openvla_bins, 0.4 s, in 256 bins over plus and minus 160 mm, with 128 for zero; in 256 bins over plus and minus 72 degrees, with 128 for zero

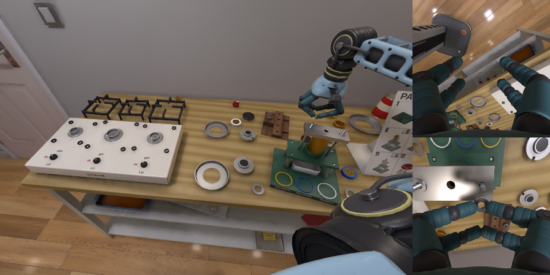R 352 -72 592, 1 70 72, -95 -23 23, 8, tips 19 -12 109, 19 13 109, -19 6 108, -19 -6 108. L -331 151 191, 0 70 72, -74 -48 47, 49, tips 19 33 131, 19 -33 131, -19 -33 131, -19 33 131. Base. Head -29 46. Camera 613, 0 -70 -72

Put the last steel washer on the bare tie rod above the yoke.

123 141 126 128 128 128 0 128 128 128 128 128 128 128 128 128 128 128 128 128 128 128 128 128 128 114 128 128 128 128 128 128 128 128 128 128 128 128 128 128 128 128 128
